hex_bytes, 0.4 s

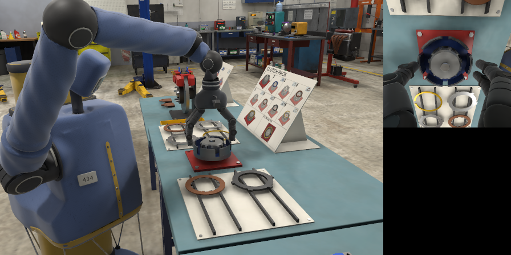R 57 413 1093, -1 100 0, -99 -1 -15, 131, tips 0 -78 176, 15 76 178, -15 75 178. Base. Camera 1340, -1 32 95, 100 3 0

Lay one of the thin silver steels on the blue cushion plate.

7FD80C6C681C82980626F8007E9800800800800800800800800800800
